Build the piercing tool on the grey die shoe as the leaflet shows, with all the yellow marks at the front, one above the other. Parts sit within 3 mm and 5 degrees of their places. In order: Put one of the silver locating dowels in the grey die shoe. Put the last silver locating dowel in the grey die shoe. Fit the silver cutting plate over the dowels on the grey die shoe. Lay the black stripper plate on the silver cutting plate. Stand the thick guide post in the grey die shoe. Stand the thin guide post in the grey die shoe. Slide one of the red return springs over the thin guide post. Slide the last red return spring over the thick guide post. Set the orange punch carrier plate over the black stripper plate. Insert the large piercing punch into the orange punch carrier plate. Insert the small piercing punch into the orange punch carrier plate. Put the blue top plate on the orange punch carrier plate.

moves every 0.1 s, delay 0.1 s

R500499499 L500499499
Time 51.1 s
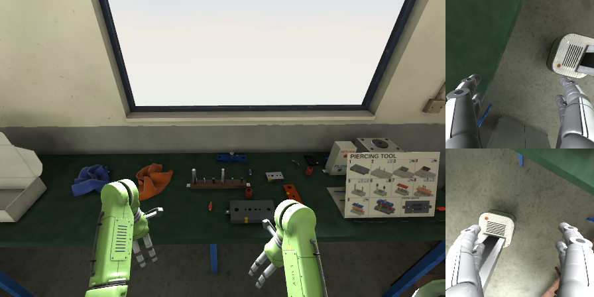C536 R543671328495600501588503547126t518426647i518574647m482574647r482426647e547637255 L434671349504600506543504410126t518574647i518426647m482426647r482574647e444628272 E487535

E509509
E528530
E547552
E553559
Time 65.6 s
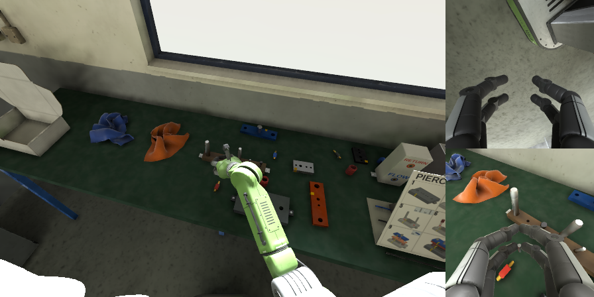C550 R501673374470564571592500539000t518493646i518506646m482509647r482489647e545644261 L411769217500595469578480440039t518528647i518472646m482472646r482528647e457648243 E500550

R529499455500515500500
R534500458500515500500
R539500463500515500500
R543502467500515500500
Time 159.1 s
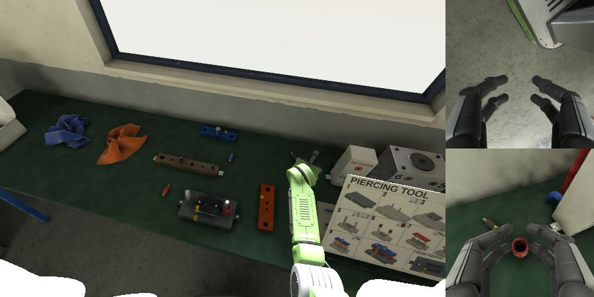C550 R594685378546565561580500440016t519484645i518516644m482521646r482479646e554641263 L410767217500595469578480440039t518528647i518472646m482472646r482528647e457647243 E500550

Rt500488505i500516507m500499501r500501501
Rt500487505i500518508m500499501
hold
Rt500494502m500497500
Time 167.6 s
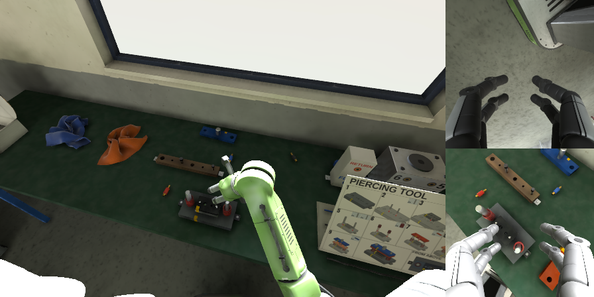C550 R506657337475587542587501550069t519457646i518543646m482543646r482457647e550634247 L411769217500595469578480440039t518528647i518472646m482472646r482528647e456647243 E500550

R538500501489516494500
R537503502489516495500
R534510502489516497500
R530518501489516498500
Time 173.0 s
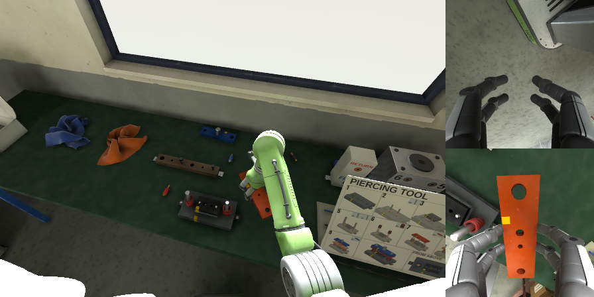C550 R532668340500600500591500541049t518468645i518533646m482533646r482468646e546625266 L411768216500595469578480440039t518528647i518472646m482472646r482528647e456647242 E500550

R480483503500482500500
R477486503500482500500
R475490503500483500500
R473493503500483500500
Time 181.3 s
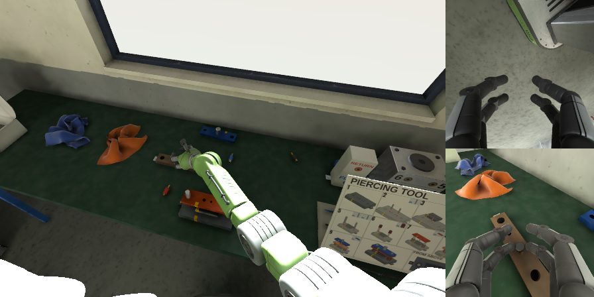C550 R454682392444557561573500568021t518481646i518519646m482518646r482482646e526628288 L411768216500595469578480440039t518528647i518472646m482472646r482528647e456647243 E500550

Rt500505500i500496500m500495500r500505500
Rt500505500i500495500m500494500r500505500
Rt500505500i500495500m500499499r500500499
Rt500505500i500495500r500500499
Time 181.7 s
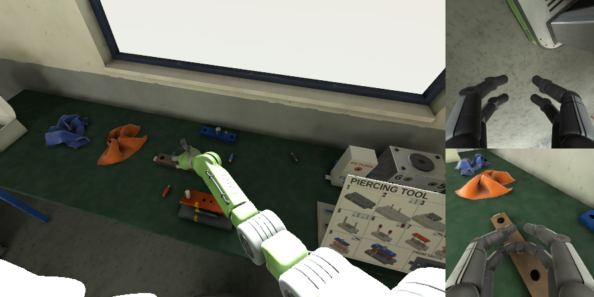C550 R454682392444557561573500568010t518488647i518514646m482515647r482485647e526628288 L411768216500595469578480440039t518528647i518472646m482472646r482528647e456647243 E500550

Rt500505500i500495500
Rt500505500i500495500
Ri500495500
Rt500502499i500497499m500496499r500504499
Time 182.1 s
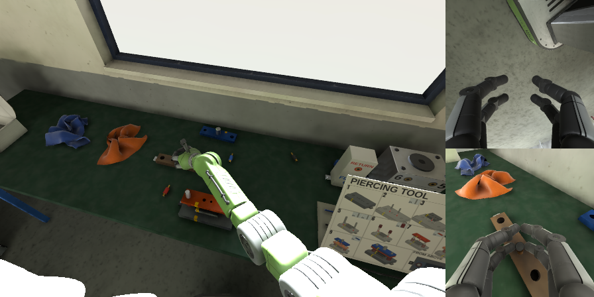C550 R454682392444557561573500568000t518494647i518509647m482515647r482484647e526628288 L411768216500595469578480440039t518528647i518472646m482472646r482528647e456647243 E500550

Rt500508496i500488494m500487495r500513495
R501498499t500503498i500496497m500495498r500505498
R501495499
R501492499t500502499
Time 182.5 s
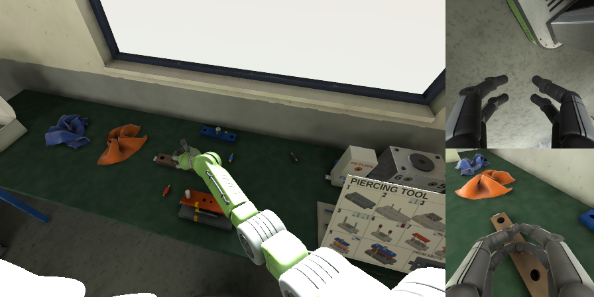C550 R454682392444557561573500568000t518495646i518507646m482514646r482486646e526628288 L411768216500595469578480440039t518528647i518472646m482472646r482528647e456647243 E500550

R501488499
R501485499500500500500
R502483496
R504479493
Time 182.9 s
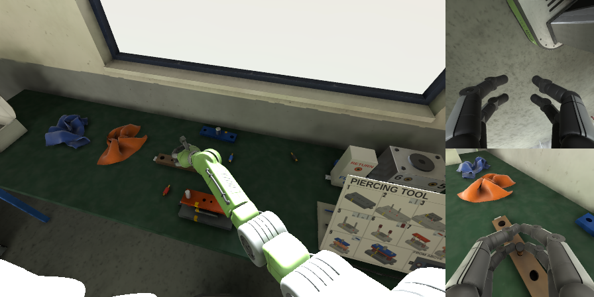C550 R454678392444557561573500568000t518495646i518508646m482515646r482485646e526628287 L411768216500595469578480440039t518528647i518472646m482472646r482528647e456647243 E500550

R508472485500499500500
R512466477
R516463472
R517463469500499500500
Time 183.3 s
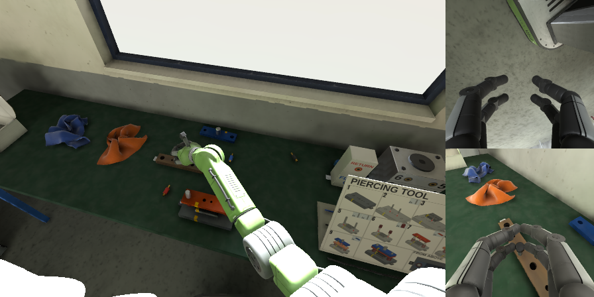C550 R457666386444557560573500568000t518495646i518508646m482515646r482485646e530631280 L411768216500595469578480440039t518528647i518472646m482472646r482528647e457647242 E500550

R519469465
R521477461499499500500
R523487458499498500500
R524495456t500501499e521513463 Le500499500
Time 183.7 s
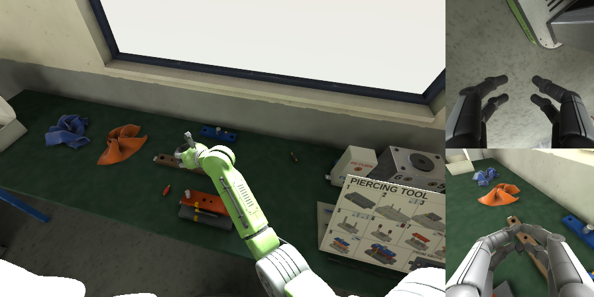C550 R465653371444557559572500569000t518495646i518508646m482515646r482485646e537635268 L411768217500595469578480440039t518528647i518472646m482472646r482528647e456647243 E500550

R524502455
R523507455
R521511458500498501500t500502499
R519514463t500503499
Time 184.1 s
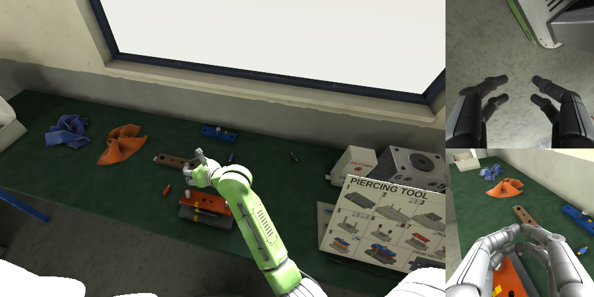C550 R475653352443558559572500570000t518494646i518507646m482515646r482485646e547639251 L411768217500595469578480440039t518528647i518472646m482472646r482528647e456647243 E500550

R516513470
R511509479
R505505490
R501502497
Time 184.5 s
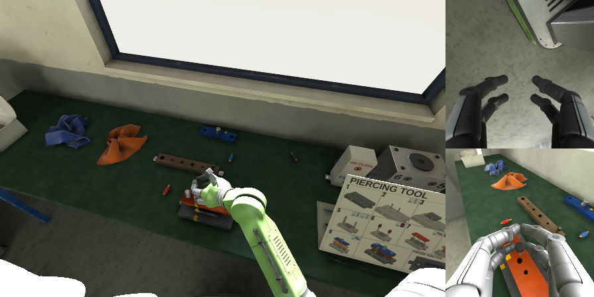C550 R482658340442557558571500571000t518495646i518508646m482515646r482485646e554640238 L411768217500595469578480440039t518528647i518472646m482472646r482528647e456647243 E500550

hold
hold
Rt500502499
hold
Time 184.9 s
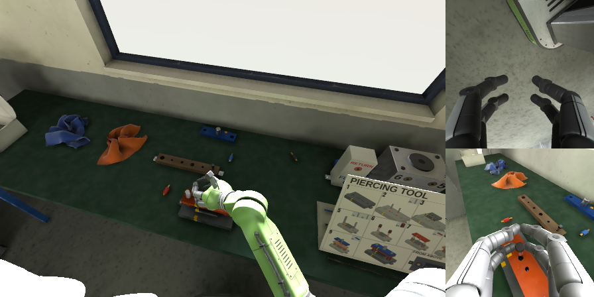C550 R482659339442557558570500571000t518495646i518508646m482515646r482485646e555640237 L411768217500595469578480440039t518528647i518472646m482472646r482528647e456647243 E500550

R503502498
R505506496
R504507496501500501500
R503506498
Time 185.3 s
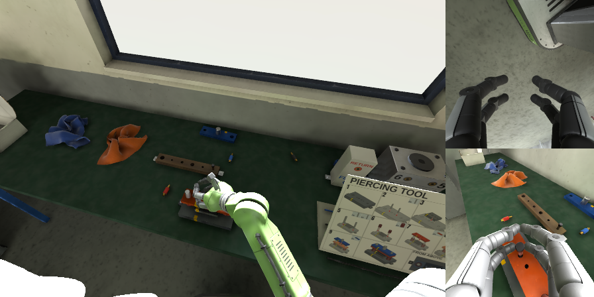C550 R483661338441557558570500571000t518495646i518508646m482515646r482485646e555640235 L411768217500595469578480440039t518528647i518472646m482472646r482528647e456647243 E500550

R501504499
R500505500
R500505500
R501505500
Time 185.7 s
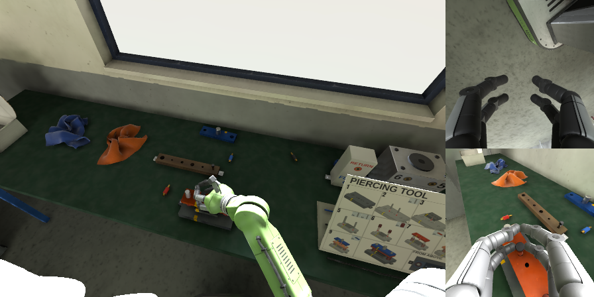C550 R483663338441556558570500571000t518495646i518508646m482515646r482485646e556640234 L411768217500595469578480440039t518528647i518472646m482472646r482528647e456647243 E500550

hold
hold
hold
R500505499
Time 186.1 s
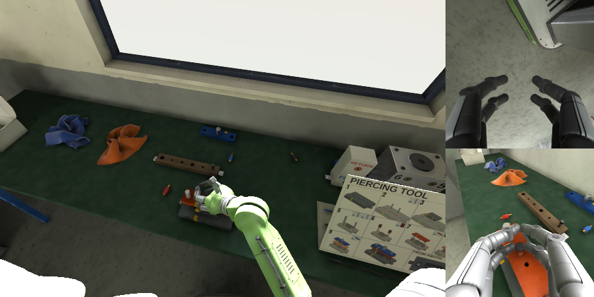C550 R484664338441556558570500571000t518495646i518508646m482515646r482485646e556641234 L411768217500595469578480440039t518528647i518472646m482472646r482528647e456647243 E500550

R500511499
R501512499
R501511500
R501510500i500497499
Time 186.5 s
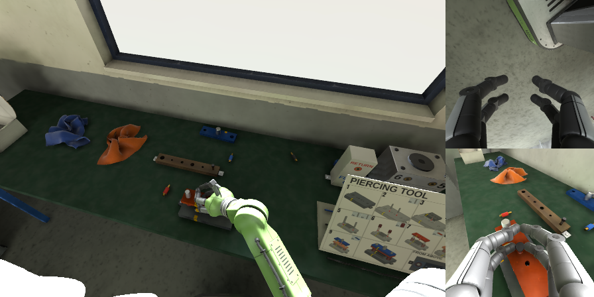C550 R484668338441556558570500571000t518495646i518508646m482515646r482485646e556641234 L411768217500595469578480440039t518528647i518472646m482472646r482528647e456647243 E500550

R500507500t500501499
Rt500497500i500501500m500498500r500502500
R501501499t500489500i500509500m500504500r500497500
Rt500485501i500514501m500507501r500493501
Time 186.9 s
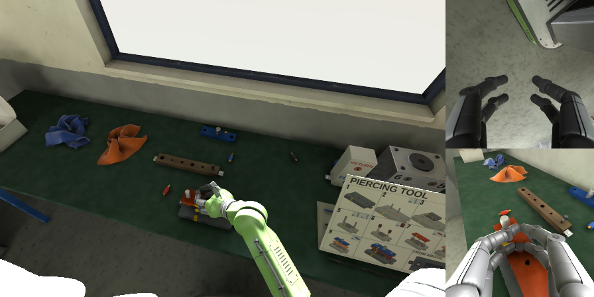C550 R483671338441556558570500571000t518493646i518508646m482515646r482485646e556641234 L411768217500595469578480440039t518528647i518472646m482472646r482528647e456647243 E500550

Rt500487501i500513501m500507500r500493500
hold
hold
hold
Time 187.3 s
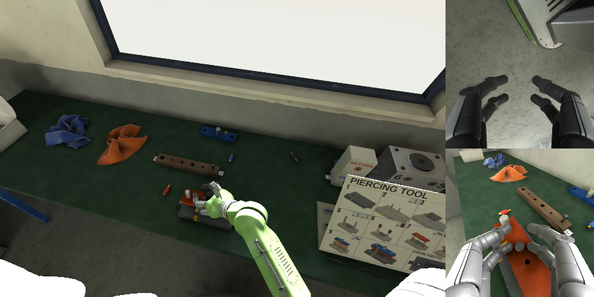C550 R484671338441556558570500571027t518478647i518521647m482522646r482478646e556641233 L411768217500595469578480440039t518528647i518472646m482472646r482528647e456647243 E500550

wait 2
R501499499499500499500
R501498499t500504500i500497500m500498500r500502500
R501498499499500499500t500506500i500494500m500496500r500505500
hold
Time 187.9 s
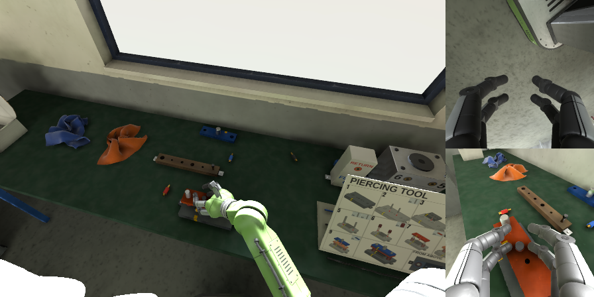C550 R484670338442557558570500571025t518480647i518521647m482521646r482478646e556641234 L411768217500595469578480440039t518528647i518472646m482472646r482528647e456647243 E500550

Rt500506500i500494500m500496500r500505500
Rt500506500i500494500m500496500r500505500
Rt500506500i500494500m500496500r500505500
Rt500506500i500494500m500496500r500505500
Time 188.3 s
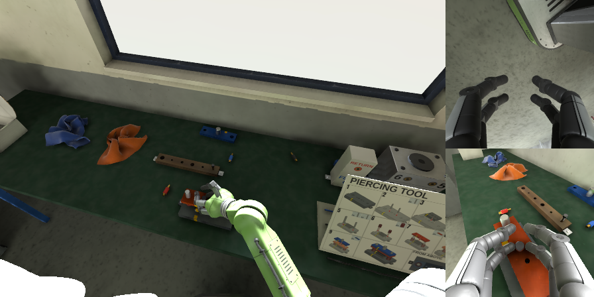C550 R484670338442558557570500571010t518488647i518514647m482517646r482484647e556641234 L411768217500595469578480440039t518528647i518472646m482472646r482528647e456647243 E500550

Rt500506500i500494500m500495500r500501500
Rt500506500i500494500m500501500r500499500
Rt500502499i500497499m500499499r500502499
R500499500t500504498i500494497m500493497r500509497
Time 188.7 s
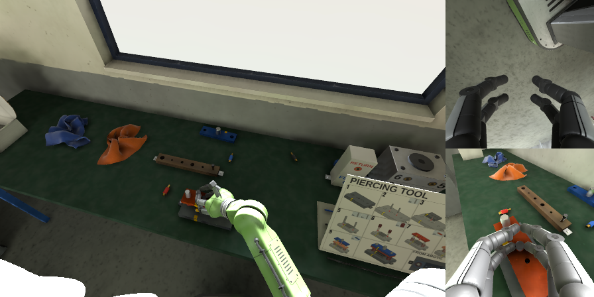C550 R484670338442558557570500571000t518494647i518508647m482515647r482484647e556641234 L411768217500595469578480440039t518528647i518472646m482472646r482528647e456647243 E500550

R499497500t500509494i500486492m500484493r500518493
R498494499t500510495i500485492m500483493r500518493
R499495499t500502499i500496498m500494498r500506498
Ri500497499m500495499
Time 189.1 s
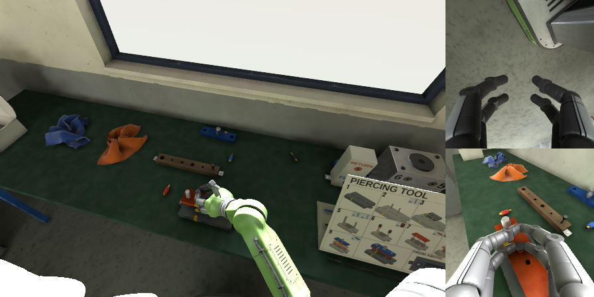C550 R483669338442558557570500571000t518495646i518506646m482515646r482487646e556641234 L411768217500595469578480440039t518528647i518472646m482472646r482528647e456647243 E500550

Rt500501499i500498499
Rt500501499
hold
hold
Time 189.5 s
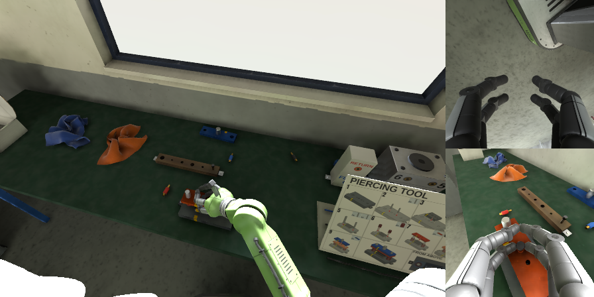C550 R483669338442558557570500571000t518494646i518507646m482515647r482486647e556641234 L411768217500595469578480440039t518528647i518472646m482472646r482528647e456647243 E500550

R500502499t500502499
R500504499
R500504500
R501503500r500505498
R501502500t500498500i500502500m500497499r500502499
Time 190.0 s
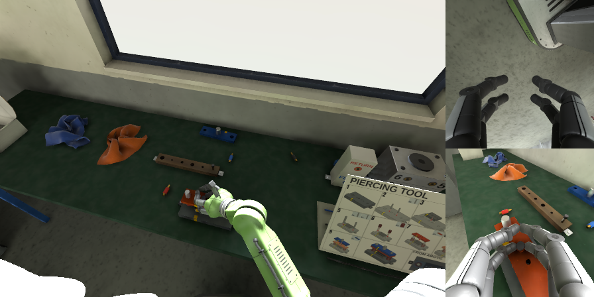C550 R483670337442558557570500571000t518494646i518507646m482515647r482486647e556641234 L411768217500595469578480440039t518528647i518472646m482472646r482528647e456647243 E500550

Rt500490501i500509501m500502500r500496500
Rt500485501i500514501m500506500r500492500
Ri500513501m500507500r500492500
hold
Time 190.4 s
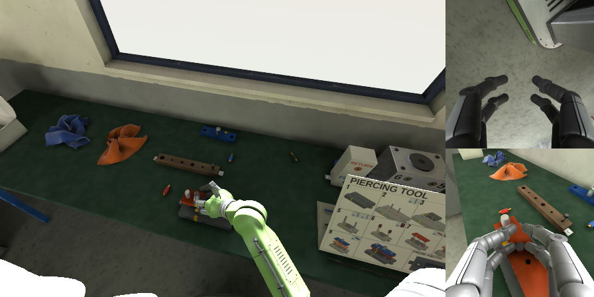C550 R483671338442558557570500571012t518485647i518513647m482517647r482483647e556641234 L411768217500595469578480440039t518528647i518472646m482472646r482528647e456647243 E500550

Ri500504500
Rm500501500r500499500
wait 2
R501499499
R502497500t500502500i500498500m500498500r500502500
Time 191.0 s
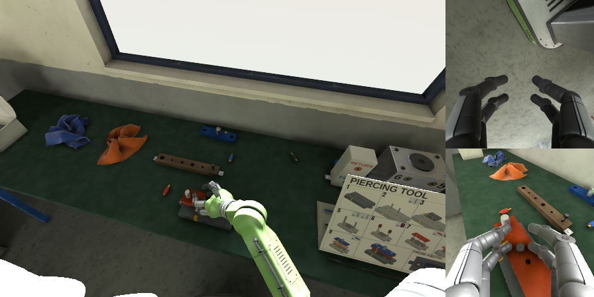C550 R483671338442558557570500571028t518478647i518522647m482522647r482478647e556641234 L411768217500595469578480440039t518528647i518472646m482472646r482528647e456647243 E500550

R505489501500501500500t500505498i500493498m500493498r500507498
R507482505500502500500t500501500i500498500m500498500r500502500
R508481521500504500500
R508484540500505500500
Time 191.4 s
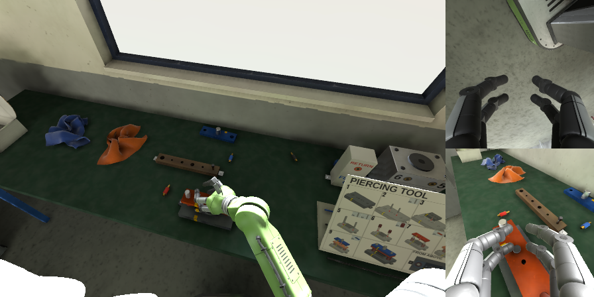C550 R486666340443558559572500570021t518481646i518518646m482519646r482481646e556641234 L411768217500595469578480440039t518528647i518472646m482472646r482528647e456647243 E500550

R508489551500507500500
R508496554500507500500i500501500
R508508551501508500500
R508519547501508500500
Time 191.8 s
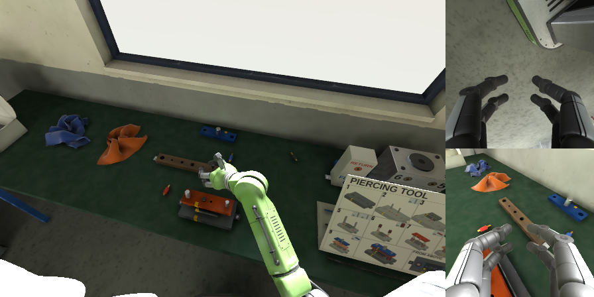C550 R489662362449558564578501562024t518480647i518520647m482520647r482480647e549640249 L411768217500595469578480440039t518528647i518472646m482472646r482528647e456647243 E500550

R507527539501507499500
R506530531501505499500
R502529523500503500500
R499525517
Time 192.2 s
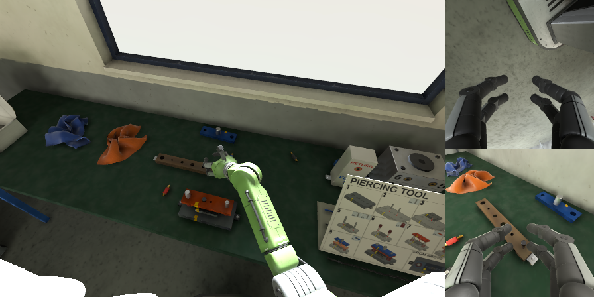C550 R492674378455557568583500556024t518480647i518520647m482520647r482480647e545640261 L411768217500595469578480440039t518528647i518472646m482472646r482528647e456647243 E500550

R498519509
R498514503
R499507500
hold
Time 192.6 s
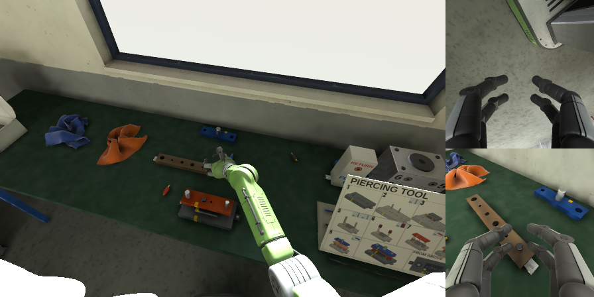C550 R491682382455558568584500555024t518480647i518520647m482520647r482480647e543640266 L411768216500595469578480440039t518528647i518472646m482472646r482528647e456647243 E500550

R501500498
hold
Rt500503500i500498500m500498500r500502500
R500500499501500500500t500505498i500493498m500493498r500507498
Rt500502500i500498500m500498500r500502500
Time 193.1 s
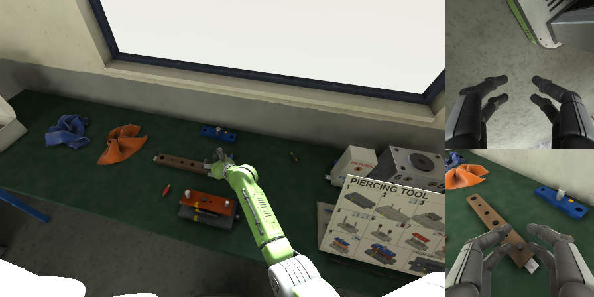C550 R491682382455557568584500555024t518480647i518520647m482520647r482480647e543640266 L411768217500595469578480440039t518528647i518472646m482472646r482528647e456647243 E500550

R500500499t500505500i500495500m500495500r500505500
Rt500503501i500497501m500497501r500503501
Rt500504500i500496500m500496500r500504500
Rt500505500i500495500m500495500r500505500
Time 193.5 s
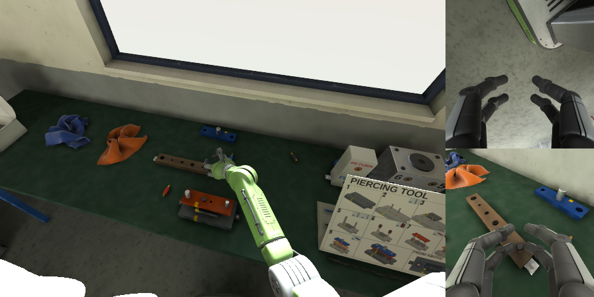C550 R490682382455557569584500555013t518486647i518515647m482515647r482485647e543640266 L411768217500595469578480440039t518528647i518472646m482472646r482528647e456647243 E500550

Rt500505500i500495500m500495500r500505500
Rt500505500i500495500m500499500r500501500
Rt500505500i500495500m500500499r500500499
Rt500505500i500495500
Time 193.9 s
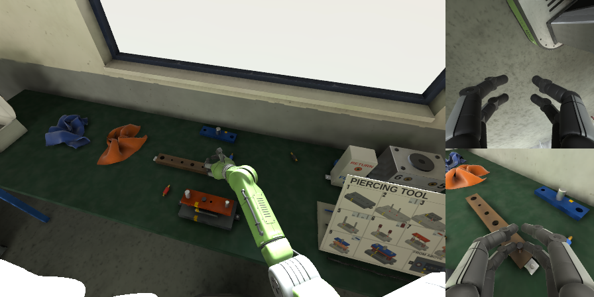C550 R490682382455557569584500555003t518491647i518510647m482513648r482487648e543640266 L411768217500595469578480440039t518528647i518472646m482472646r482528647e456647243 E500550

Rt500502499i500496499m500493498r500507498
Rt500507496i500489494m500485494r500516494
R500496499i500488493m500484494r500516494
R500492499t500501499i500497498m500493498r500507498
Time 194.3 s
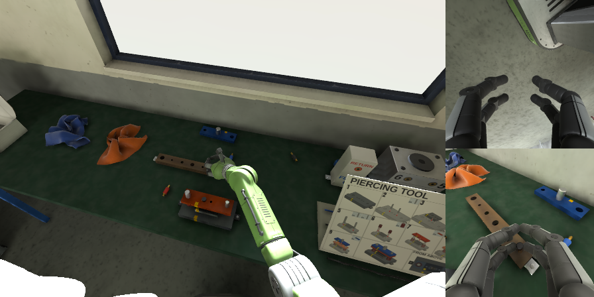C550 R490682382455557569584500555000t518494646i518506646m482512647r482488647e543640266 L411768217500595469578480440039t518528647i518472646m482472646r482528647e456647243 E500550

R501488499i500498499
R501486498
R500482495
R500479491500498500500
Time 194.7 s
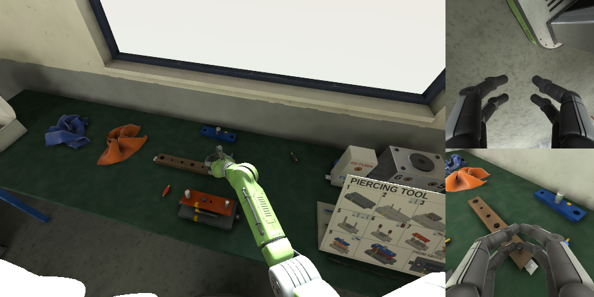C550 R491678382455557569584500555000t518493646i518506646m482512647r482487647e543640266 L411768217500595469578480440039t518528647i518472646m482472646r482528647e456647243 E500550

R500472481500494500500
R500467470500491500500
R500469461500489500500
R499475455500488500500e509504474 Le500499500
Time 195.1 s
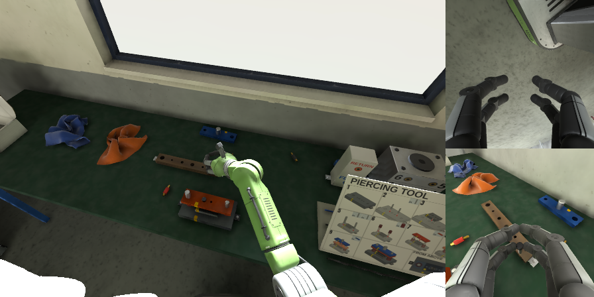C550 R490667374450557565579500561000t518493646i518506646m482512647r482487647e546639260 L411768216500595469578480440039t518528647i518472646m482472646r482528647e456647243 E500550

R499484451500488500500
R499493449500488501500
R498497451500489501500
R498499454499490500500
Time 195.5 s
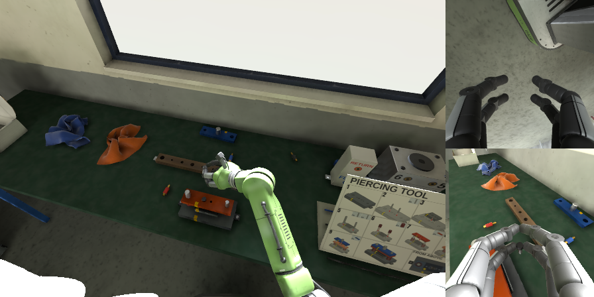C550 R489659354440557556568499573000t518493646i518506646m482512647r482487647e550640247 L411768217500595469578480440039t518528647i518472646m482472646r482528647e456647243 E500550

R498499463
R499500473500497500500
R500500486
R500500495
